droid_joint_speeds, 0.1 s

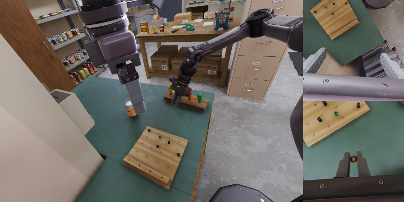R joints 81 71 -100 97 -45 9 -118, 528 -290 132, 29 41 -86, 82 -57 1, 13. L joints 159 1 -146 82 -53 75 -155, 504 86 513, 0 0 -100, -71 71 0, 110. Torso joints 832. Base. Camera 348 277 677, 38 -66 -64, -91 -37 -17

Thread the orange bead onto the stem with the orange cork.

[0.15, 0.46, 0.06, -0.08, -0.38, 0.42, -0.57, 1.00, 0.00, 0.00, 0.00, 0.00, 0.00, 0.00, 0.00, 0.00, 0.000, 0.000, 0.000, 0.00]
